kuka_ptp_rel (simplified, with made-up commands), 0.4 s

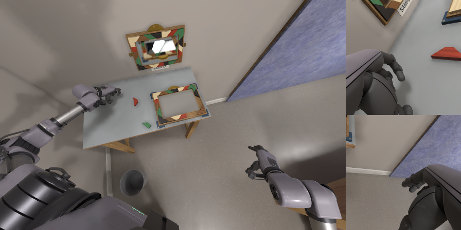R joints -7 57 127 -141 72 -148, 396 -303 139, 0 0 -100, 100 0 0, 96, tips 15 -12 123, 26 105 124, 5 106 125, -16 106 122, -40 102 103. L joints -19 63 100 52 -40 14, 429 560 56, -1 1 -100, -100 0 1, 26, tips 15 -18 109, 23 -75 110, 5 -44 74, -11 -40 66, -27 -38 59. Torso joints 528. Base. Head 25 67. Camera 212 25 757, 35 17 -92, 42 -91 0

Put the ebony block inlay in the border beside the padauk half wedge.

R: PTP_REL {A1 0.00, A2 -0.26, A3 0.09, A4 -0.14, A5 0.16, A6 -0.06}
L: PTP_REL {A1 7.94, A2 4.01, A3 -19.48, A4 41.91, A5 -8.24, A6 -56.56}
L: GRIP(25.9)
